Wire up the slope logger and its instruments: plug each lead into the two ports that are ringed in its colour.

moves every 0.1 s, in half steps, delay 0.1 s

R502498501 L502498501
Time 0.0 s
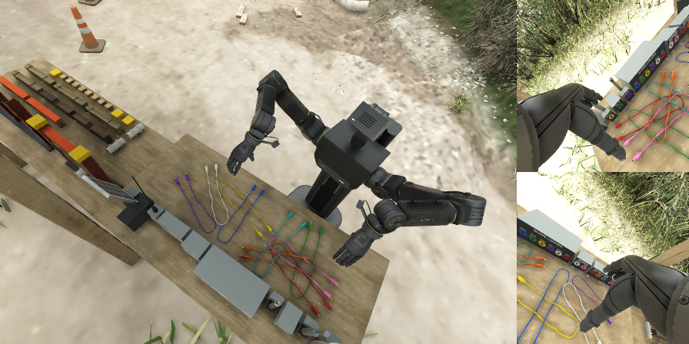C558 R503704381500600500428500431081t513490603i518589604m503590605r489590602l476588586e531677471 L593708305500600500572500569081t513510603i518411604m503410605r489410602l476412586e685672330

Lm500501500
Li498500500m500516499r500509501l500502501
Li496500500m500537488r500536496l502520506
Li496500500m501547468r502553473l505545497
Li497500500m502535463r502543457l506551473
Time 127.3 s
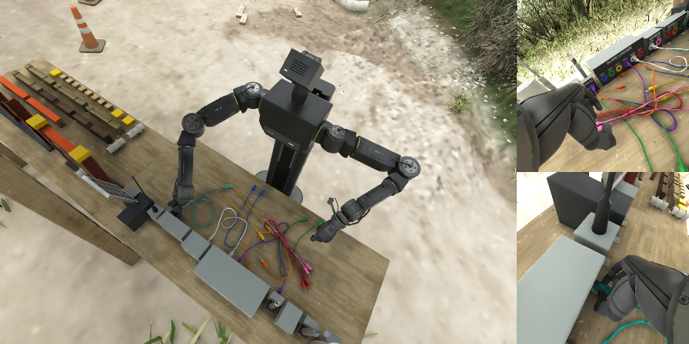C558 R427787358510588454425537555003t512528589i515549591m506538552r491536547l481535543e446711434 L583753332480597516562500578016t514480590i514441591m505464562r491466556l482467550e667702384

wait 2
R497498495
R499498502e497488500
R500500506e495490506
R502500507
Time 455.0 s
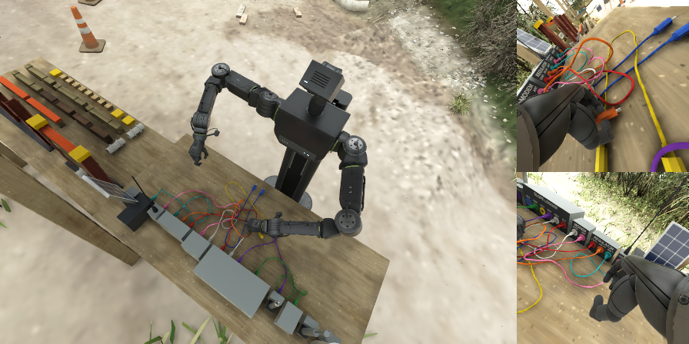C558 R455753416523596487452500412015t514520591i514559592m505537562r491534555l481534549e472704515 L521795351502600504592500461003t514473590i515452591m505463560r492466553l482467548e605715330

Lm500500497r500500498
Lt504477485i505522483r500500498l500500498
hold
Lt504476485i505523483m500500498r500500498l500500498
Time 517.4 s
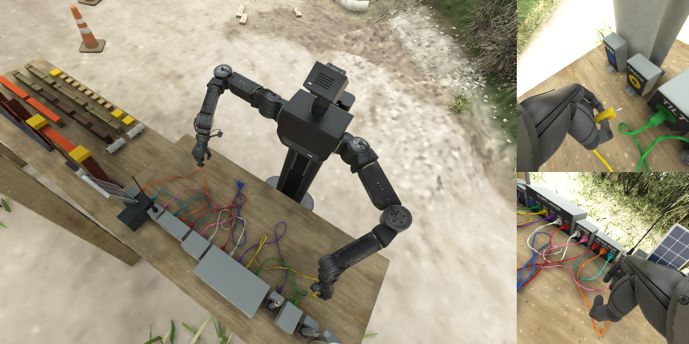C558 R458753414523597488452500412015t514520590i514559592m506537562r492534555l482533550e474705514 L586779273456590497422464552003t514473590i516452592m506462553r492464547l482465543e642703330

L505550451500478503500
L491544468
L487528478
L488516487
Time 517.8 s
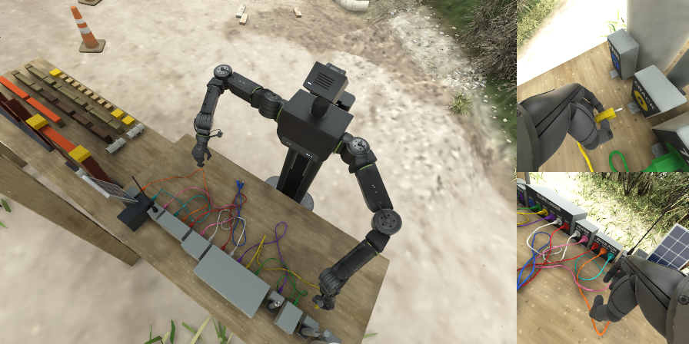C558 R458753414523597488452500412015t514520590i514559592m506537562r492534555l482533550e474705514 L586787266455589493418462544003t514473590i516452592m506462553r492464547l482465543e635708329

L494506492
hold
hold
hold
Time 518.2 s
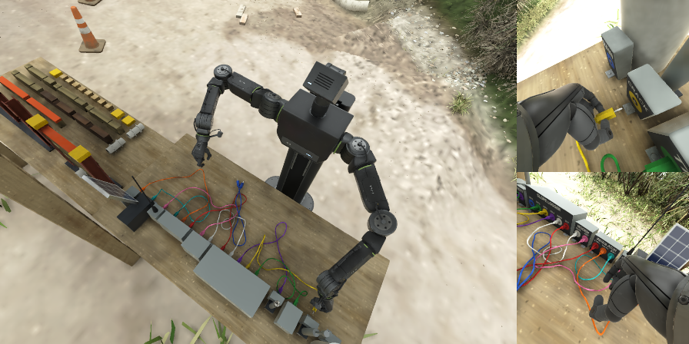C558 R458753414523597488452500412015t514520590i514559592m506537562r492534555l482533550e474705514 L585788265455589493418463544003t514473590i516452592m506462553r492464547l482465543e633709329

hold
L497498495
L494498489
L490498484
L492498482
L492498482
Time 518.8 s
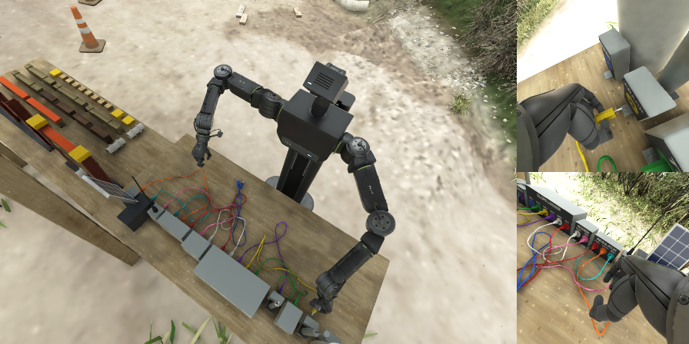C558 R458753414523597488452500412015t514520590i514559592m506537562r492534555l482533550e474705514 L584787263456589493418463544003t514473590i516452592m506462553r492464547l482465543e630709328

L492498485
L492498488
L495498490
L494498492
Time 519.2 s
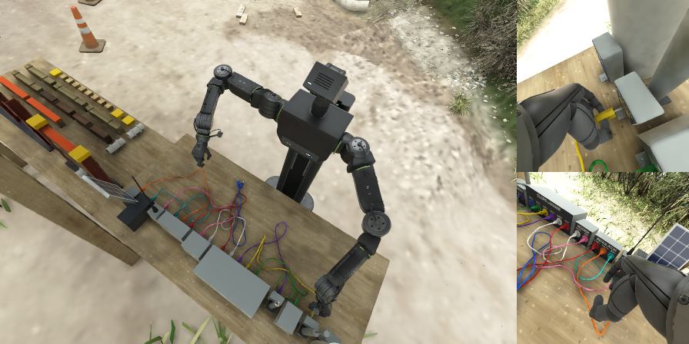C558 R458753414523597488452500412015t514520590i514559592m506537562r492534555l482533550e474705514 L583787260455589493418463544003t514473590i516452592m506462553r492464547l482465543e627710328

L494498492
hold
hold
hold
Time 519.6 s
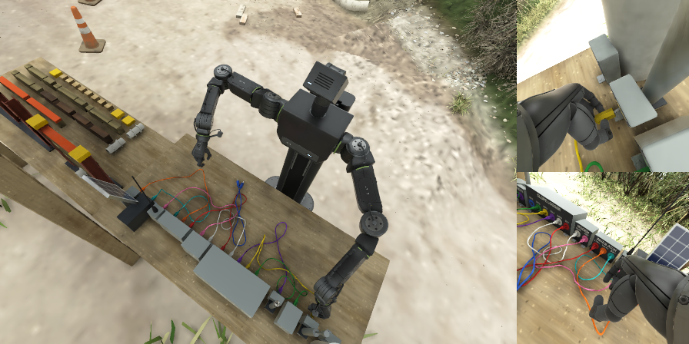C558 R458753414523597488452500412015t514520590i514559592m506537562r492534555l482533550e474705514 L582787259456589493418463544003t513473590i516451592m506462553r492464547l482465543e625711328

hold
L495500496
L492498493
L492498491500500500500
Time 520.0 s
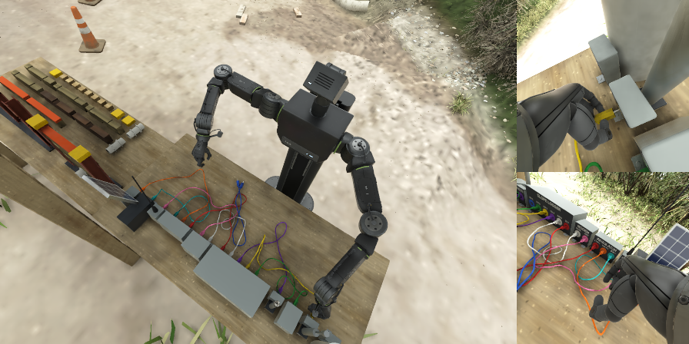C558 R458753414523597488452500412015t514520590i514559592m506537562r492534555l482533550e474705514 L582787259456589493418463544003t512472590i516451592m506462553r492464547l482465543e625711328

L489498491
L489498491
L489498491
L489498491
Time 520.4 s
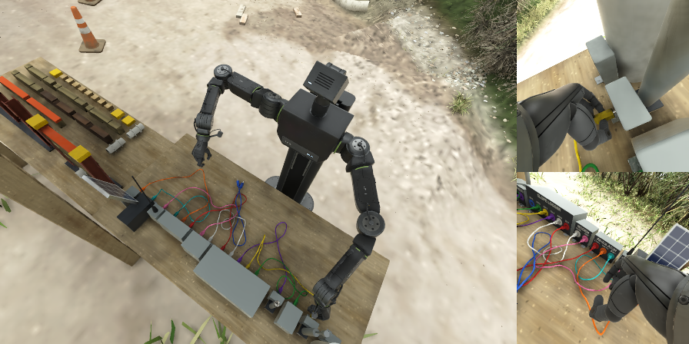C558 R459753414523597488452500412015t514520590i514559592m506537562r492534555l482533550e474705514 L581787257456589493418463543003t512472590i515451592m506462553r492464547l482465543e623712328

L487498491
L485498490
L484498488
L482498487
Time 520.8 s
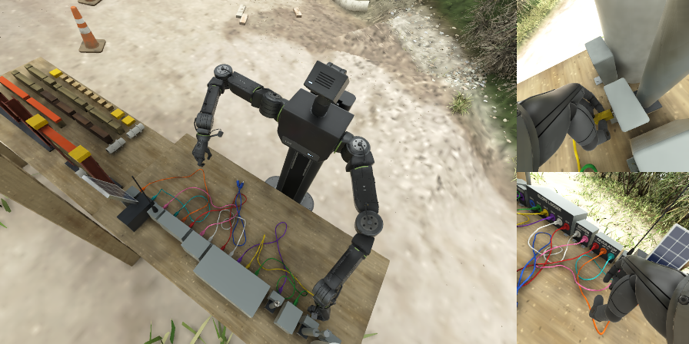C558 R459753414523597488452500412015t514520590i514559592m506537562r492534555l482533550e474705513 L581787257456589493418463543002t510471589i515451592m506462553r492464547l482465543e621713328

L482498487
hold
hold
R497502497
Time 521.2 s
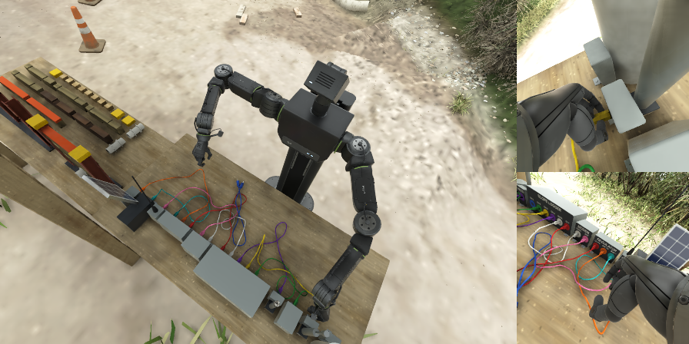C558 R459752415523597487452500412015t514520590i514559592m506537562r492534555l482533550e474705513 L580787256456589492418463543002t507471588i515450592m506462553r492464547l482465543e619713328

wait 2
L483498496
L483498498
L480498499
L481498497t510479488
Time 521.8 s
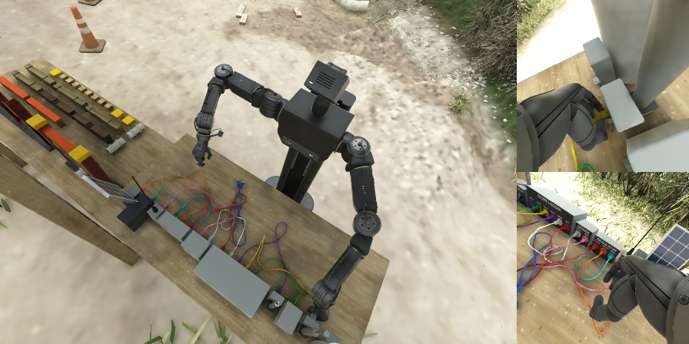C558 R459753414523597488452500412015t514520590i514559592m506537562r492534555l482533550e474705514 L580787256456589492418463543001t508470588i515450592m506462553r492464547l482465543e620713328

L482496493
L484498494
hold
hold
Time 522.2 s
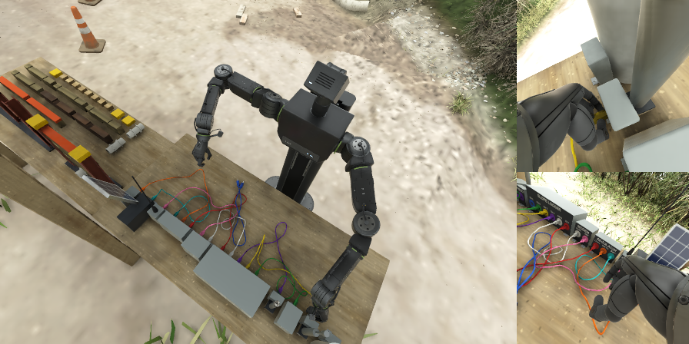C558 R459753414523597488452500412015t514520590i514559592m506537562r492534555l482533550e474705514 L579787256456589493418463543001t509470588i515449593m506462553r492464547l482465543e618713328

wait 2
L495498496
L503500500
L504500501
L506500502
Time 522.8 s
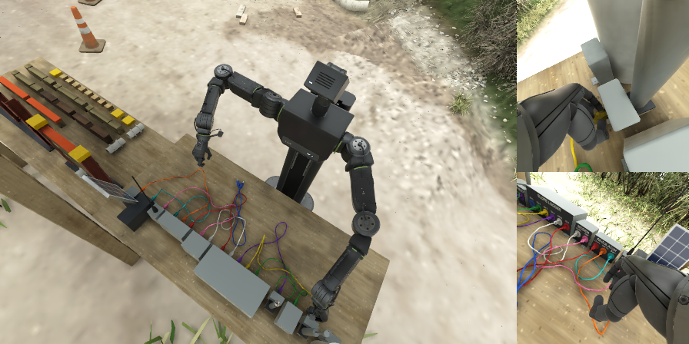C558 R459753414523597488452500412015t514520590i514559592m506537562r492534555l482533550e474705514 L579787256455589493418463543002t510470588i515450593m506462553r492464547l482465543e620713328

L503500503
Lt505483491i504521486
Lt501494497i501508496
L500500500t499500500i500499500
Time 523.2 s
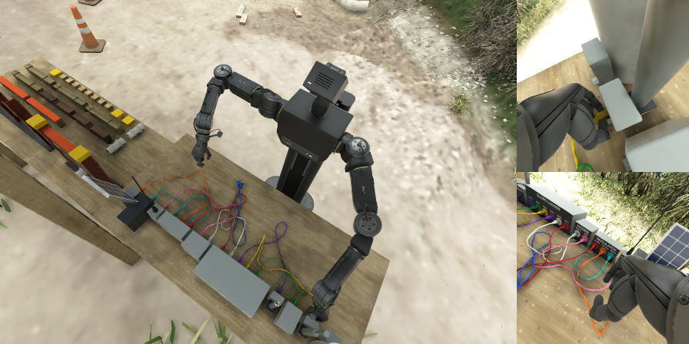C558 R458753414523597488452500412015t514520590i514559592m506537562r492534555l482533550e474705514 L579787256455589493418463544002t510471589i515450593m506462553r492464547l482465543e621713328

Lt500501500
Lt500501500i500498500
Lt501502500i500498500
L502500501t501506500i499494499m500500501r500501501l500500501
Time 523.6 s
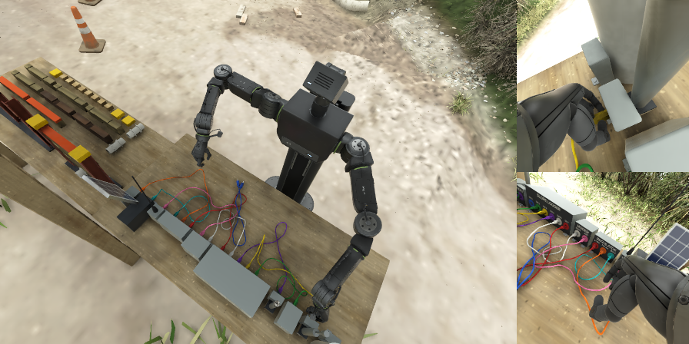C558 R458753414523597488452500412015t514520590i514559592m506537562r492534555l482533550e474705514 L579787256456589493418463544005t510473588i515447593m506462553r492464547l482465543e621713328

Lt503507502i499495499m500501505r500501504l501502502
Lt503505502i499498499m500500505r500501503l500502504
Lt503500501m500500505r500501506l500501503
Lm500500502
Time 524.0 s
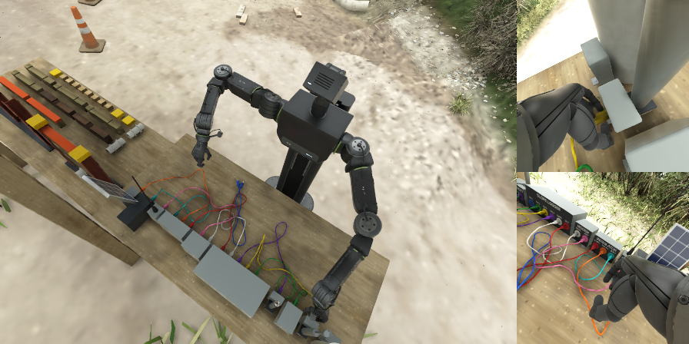C558 R458753414523597488452500412015t514520590i514559592m506537562r492534555l482533550e474705514 L580787256456589493418463544014t512479590i514443592m506463557r492465551l482467546e621713328

Lt501498500m500500503l500500501
Lm499500503r500500502l500500501
Lm499500504l500500501
L502498501m499500505l501500501
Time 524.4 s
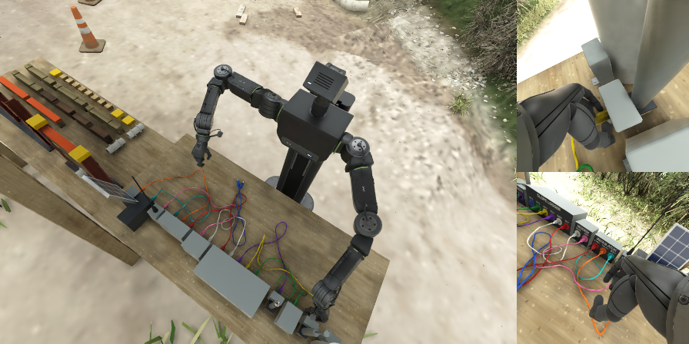C558 R458753414523597488452500412015t514520590i514559592m506537562r492534555l482533550e474705514 L580787256456589493418463544012t514477590i514443592m505463560r492466555l482467547e621712328

L503484505m500500505l501500501
L508468509m500499505l500500501e518472494
L516448522l500500502e544456495
L525432538t500503500i500498499m500500499
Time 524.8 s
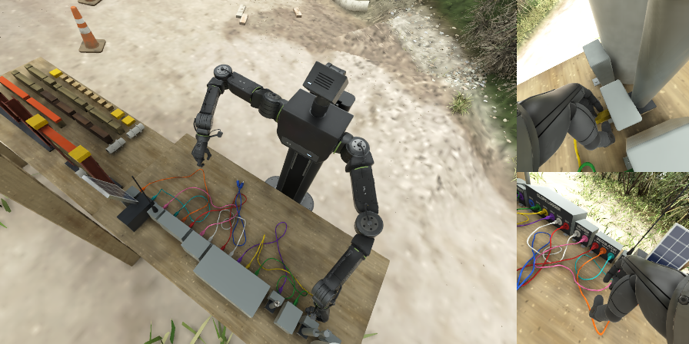C558 R458753414523597488452500412015t514520590i514559592m506537562r492534555l482533550e474705514 L580785257456589493418463544011t514477590i514443592m505463565r492466556l482467549e624709328

L527432563500510500500
L522440585498520499500
L501460594497534497500m500500499
L480478594495542496500
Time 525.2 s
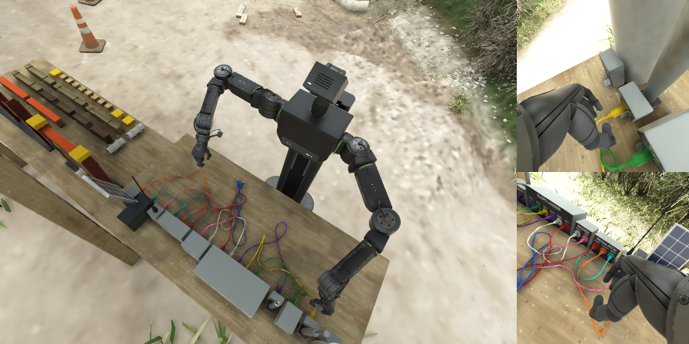C558 R458753414523597488452500412015t514520590i514559592m506537562r492534555l482533550e474705514 L583775266456590494420464549015t514480590i514441591m505464563r492466556l482467550e638702329

L462492589495550496500m500500499
L454500587495552496500
L449502586495554496500e513494503
L449502586495552496500e504494501
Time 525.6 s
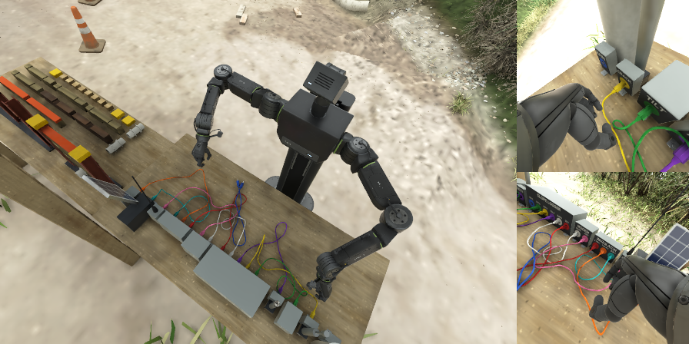C558 R458753414523597488452500412015t514520590i514559592m506537562r492534555l482533550e474705514 L577773280458591503435467569015t514480590i514441591m505464562r492466556l482467550e643701331

L449502586494552498500e500494500
L448504585496552499500
L448506585496554499500
L448506585496554499500
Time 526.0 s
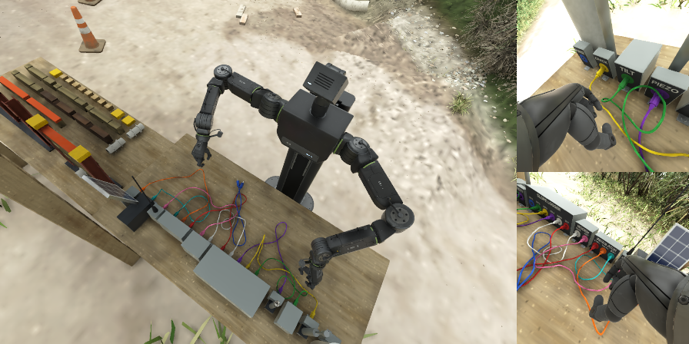C558 R458753414523597488452500412015t514520590i514559592m506537562r492534555l482533550e474705514 L569774294462592512456471585015t514480590i514441591m505464562r492466556l482467550e643700331

L448504585494554500500
L448504585494552500500
L448504585493552502500e477498493
L448504585493552502500
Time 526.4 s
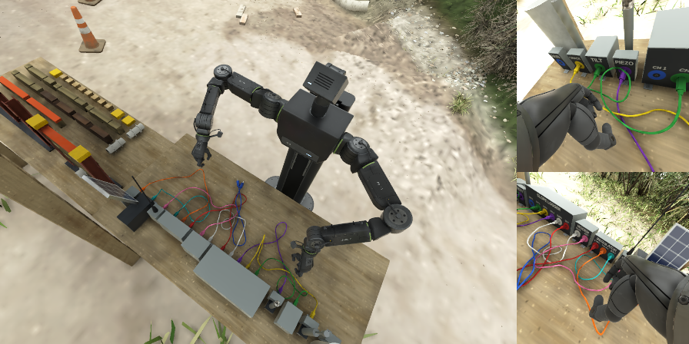C558 R458753414523597488452500412015t514520590i514559592m506537562r492534555l482533550e474705514 L561775307467592519483474595015t514480590i514441591m505464562r492466556l482467550e641701330

L449504583493552502500
L451504584493552502500
L451504584493552502500
L448504585495552503500
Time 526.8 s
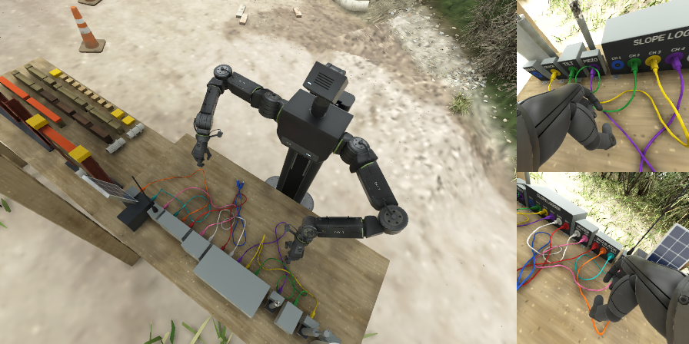C558 R458753414523597488452500412015t514520590i514559592m506537562r492534555l482533550e474705514 L552776320472593524510478597015t514480590i514441591m505464562r492466556l482467550e637701329

L448504585495552503500e457502492
L448504585495552503500
L448504585496552505500
L449504583496552505500
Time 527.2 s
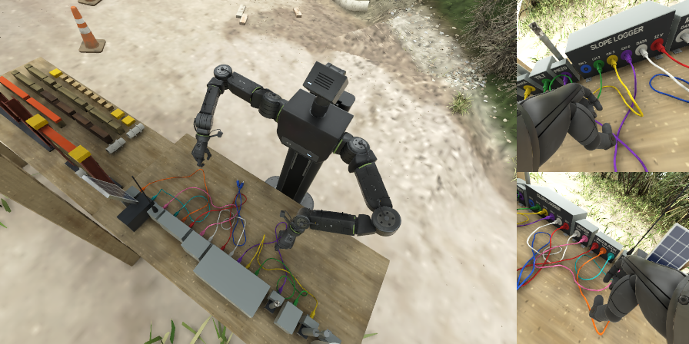C558 R458753414523597488452500412015t514520590i514559592m506537562r492534555l482533550e474705514 L544777333479594528537481591015t514480590i514441591m505464562r492466556l482467550e630702328

L449504583496552505500
L449504583495552506500e442504497
L449504583496552507500e438500499
L449504583496552507500
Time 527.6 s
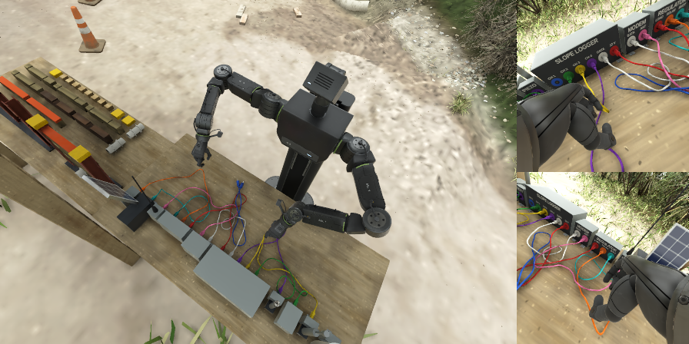C558 R458753414523597488452500412015t514520590i514559592m506537562r492534555l482533550e474706514 L535778346485594531562485577015t514480590i514441591m505464562r492466556l482467550e621703327

L449504583498552506500
L449504583498552506500
L449504583499552507500
L451504584499552507500e427500511
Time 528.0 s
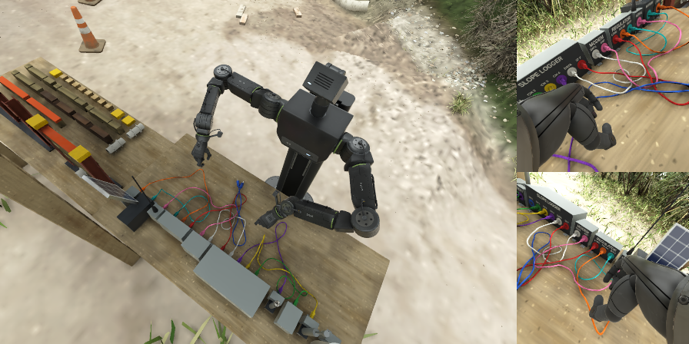C558 R458753414523597488452500412015t514520590i514559592m506537562r492534555l482533550e474705514 L527778359491594532582488557015t514480590i514441591m505464562r492466556l482467550e610703327

L449504583498552509500e422492514
L449504586498552509500
L448504585499552507500
L449502586501552508500
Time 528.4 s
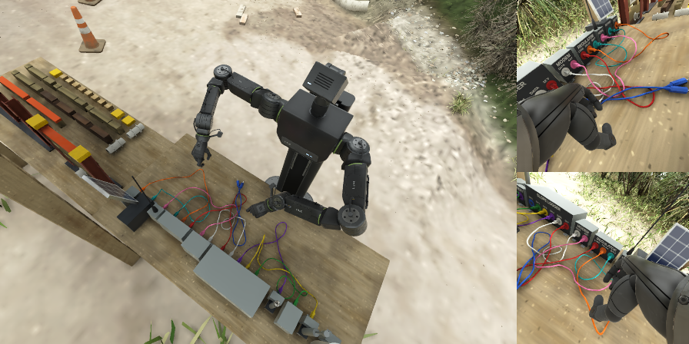C558 R458753414523597488452500412015t514520590i514559592m506537562r492534555l482533550e474706514 L519779372497594533595492531015t514480590i514441591m505464562r492466556l482467550e597702330

L449502583501552508500
L450502581501552508500e411484539
L449504583502552507500e409488543
Re498498499 L450504581502552507500e411486550
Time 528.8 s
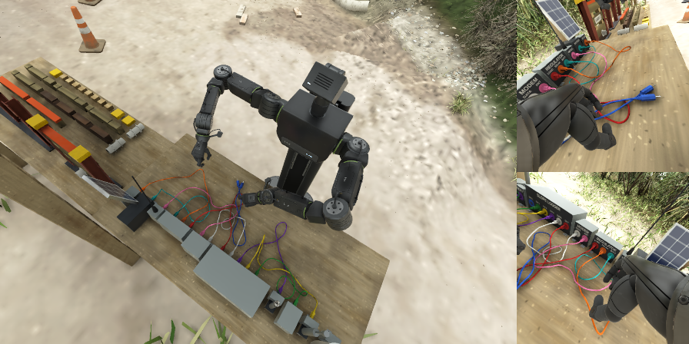C558 R458753414523597488452500412015t514520590i514559592m506537562r492534555l482533550e474705514 L510780385503594533600496503015t514480590i514441591m505464562r492466556l482467550e583699335

L454504574502546507500e421490551
L462502562502538507500e438502541
L471500546500528506500e458516530
L480498535502522504500
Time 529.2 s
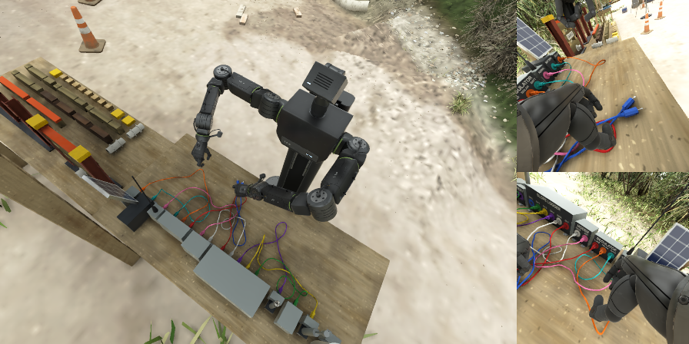C558 R458753414523597488452500412015t514520590i514559592m506537562r492534555l482533550e474706514 L503781396509594533598498478015t514480590i514441591m505464562r492466556l482467550e572698342

hold
L498500511
hold
hold
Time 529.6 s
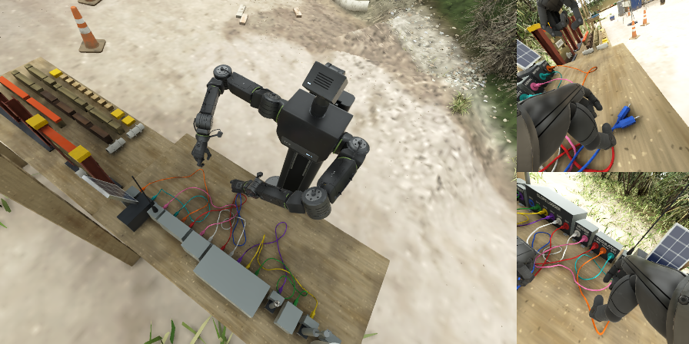C558 R458753414523597488452500412015t514520590i514559592m506537562r492534555l482533550e474706514 L501781400510594533596500471015t514480590i514441591m505464562r492466556l482467550e571701343

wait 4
L504498501
hold
hold
hold
L508506512499502502500t500498500i500502500e499510502
L512516526493504502500t501493498i501507498m500500498r500500498l500500499e496520505
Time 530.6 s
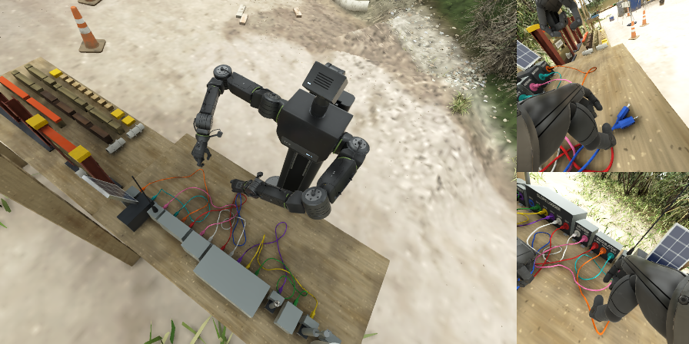C558 R458753414523597488452500412015t514520590i514559592m506537562r492534555l482533550e474706514 L501781400510594533596500471015t514480590i514441591m505464562r492466556l482467550e571701343

L519534548488506505500t500497499i500503499m501500500r500500499l501500500e495552509
L521548561482504506500t500501501i500499501m500500501r500500501e497578513
L516554551486502507500m500500501r500500501l500500501e498578514
L509550532490500505500e498562514
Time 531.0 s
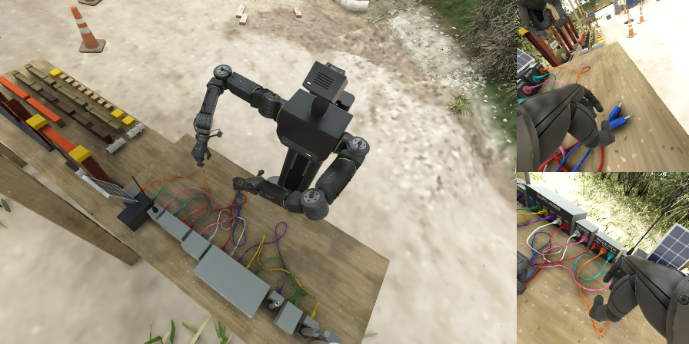C558 R458753414523597488452500412015t514520590i514559592m506537562r492534555l482533550e474705514 L503787407509596526595499468011t514477590i514444591m505464562r492466555l483467550e571711345

L504540514t500501500e501546511
L505534504e505538507
L504526501e506536505
L503520500e509530502
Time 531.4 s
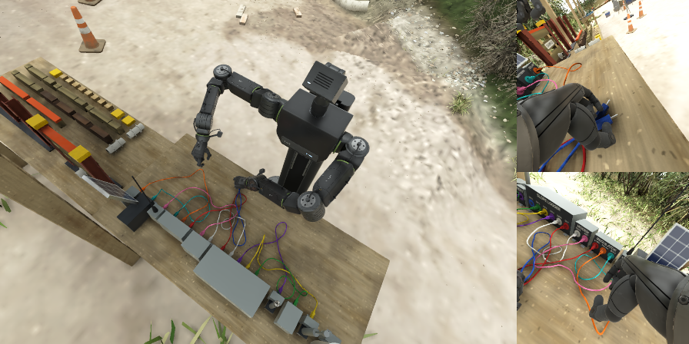C558 R458753414523597488452500412015t514520590i514559592m506537562r492534555l482533550e474705514 L503793410508597524595500468013t514479590i515443591m505464562r492466556l482467550e571717346

L501518493e506520502
L497516485i499497503e500510503
L494514479i498495504e503504500
L494514476t500497500i498498504e504504498
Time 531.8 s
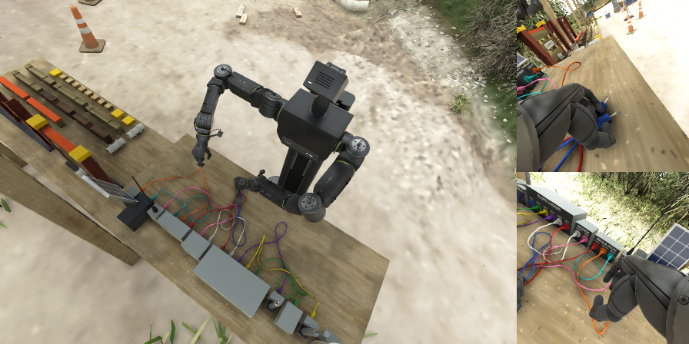C558 R458753415523597488452500412015t514520590i514559592m506537562r492534555l482533550e474705514 L503794409507597524595501468011t514479590i516446589m505464562r492466556l482467550e572719346

Lt500495500i499501503
hold
Lt500496500i499502503
Li499501503
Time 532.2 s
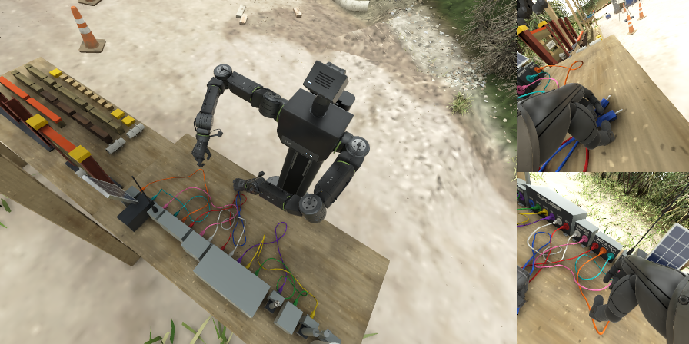C558 R458753415523597488452500412015t514520590i514559592m506537562r492534555l482533550e474705514 L502794407506597524595502468005t514474590i516449589m505464562r492466556l482467550e573719345

Lt501498500i500501503
Lt501497498i500500501l500500499
Lt502488493i502508496m500500498r500500498l500500498
Lt503479486i503515490m500500497
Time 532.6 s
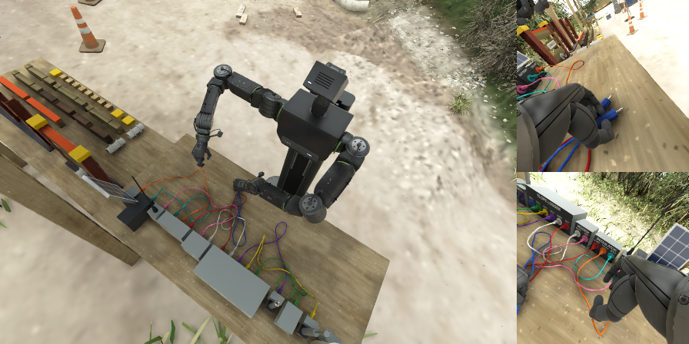C558 R458753414523597488452500412015t514520590i514559592m506537562r492534555l482533550e474705514 L502794406506597524595502468004t515473591i516451589m505464562r492466555l482467550e573720345

Li502515491r500500497l501500498
Lt502483491i501511497m500500497l501499498
Lt501487494i501508499r500500498
Lt501489496i501507500m500500497r500500498l500500498
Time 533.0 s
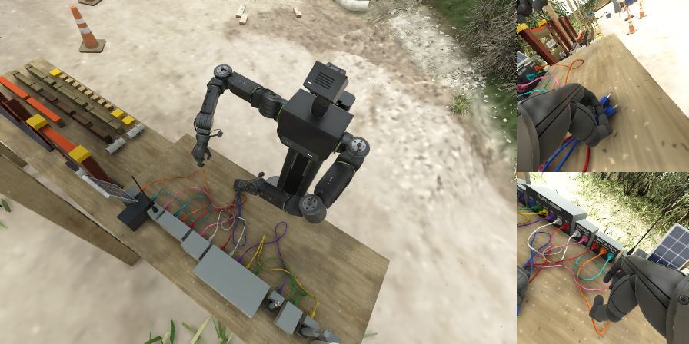C558 R458753414523597488452500412015t514520590i514559592m506537562r492534555l482533550e474705514 L502795406507597524595501468000t516466587i517458585m505464558r492466552l483466547e573719345

Lt500491497i500505501r500500498l500500498
Lt500493498i500503502m500499498r500499498
Lt500496499i500500503m500499500
Lt500498500i499497504m500500501r499499501l500500501
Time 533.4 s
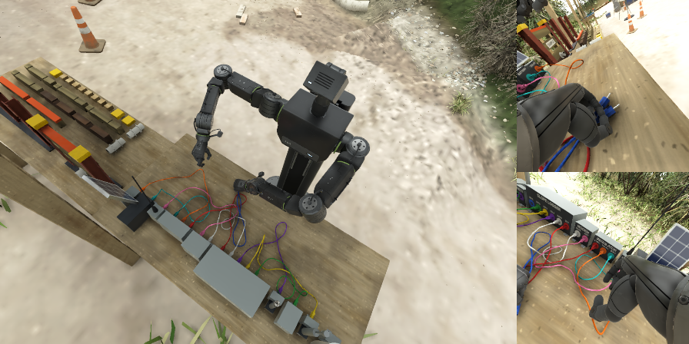C558 R458753414523597488452500412015t514520590i514559592m506537562r492534555l482533550e474705514 L502795406507597523595501468000t515468589i517458586m505463556r492466550l482466545e573719345

Li499498504m500500502
Lt500496499r500500502
Lt500495498i499499504l500500501
Lt500494498m500500501
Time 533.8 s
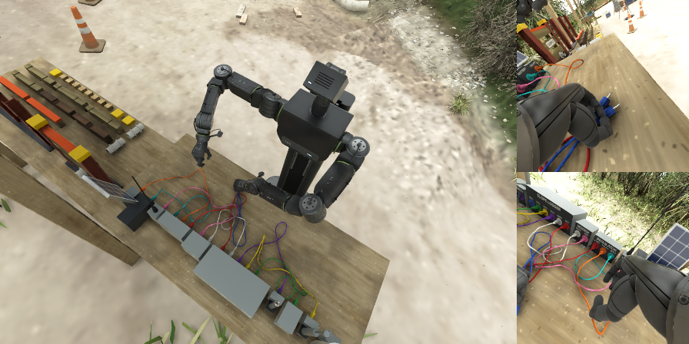C558 R458753414523597488452500412015t514520590i514559592m506537562r492534555l482533550e474705514 L502795406507597523595501468000t515469589i517459585m505463557r492465551l482466546e573719345

Li499500504
L500500500500500500500t500493497i499500503
Lt500492497r500500499
Lt501491496i500501502m500500499l500500499
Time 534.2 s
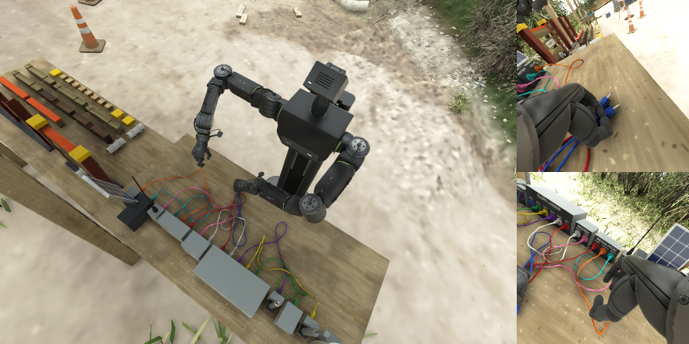C558 R458753414523597488452500412015t514520590i514559592m506537562r492534555l482533550e474705514 L502794406507597523595501468000t515468589i517459586m505463558r492465552l482466547e573719345

L503502500t501491496i500503501
Lt500493497i500502501
L506498500t500497499i500499503
L503484500500496500500m500500501r500500501l501500501
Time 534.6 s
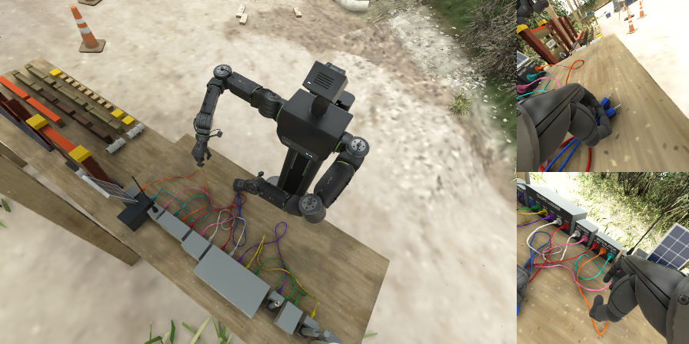C558 R458753414523597488452500412015t514520590i514559592m506537562r492534555l482533550e474705514 L502794406507597523595501468000t515467590i517458588m505463557r492465551l482466546e573719345

L503472500500490500500t500496498i500500502
L504470501500476500500t500495498i500502500
L504478501500472500500t501494497i500503499
Lt501494497i500504498
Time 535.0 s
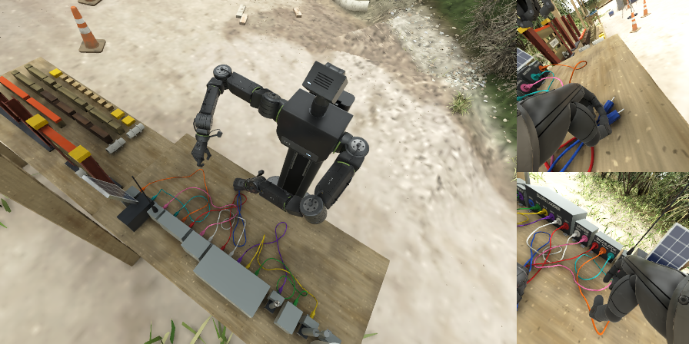C558 R458753414523597488452500412015t514520590i514559592m506537562r492534555l482533550e474705514 L502791406506597524597501475000t515466590i516457590m505463558r492465552l482466547e575721344

Lt501493497i501505498
Lt501493496i501506497
Lt500497498i500502499m500500497r500500498l500500498
Lt500499499i499500500
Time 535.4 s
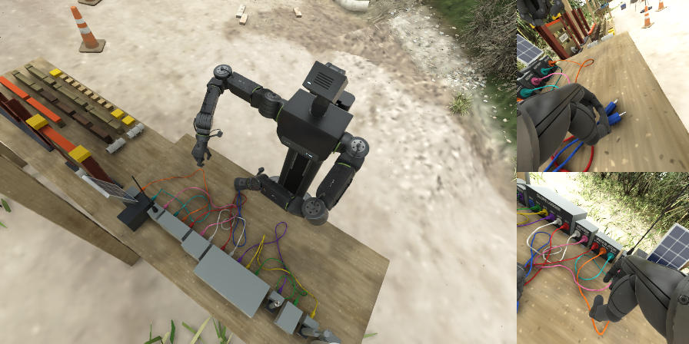C558 R458753414523597488452500412015t514520590i514559592m506537562r492534555l482533550e474705514 L502790406504597524598501482000t515465590i516457590m505463558r492465552l482466547e576723344

L503492500500498500500m500500498
L502480501500494500500m500500501
L502474501500486500500i500501500
L502480501500472500500l500500501
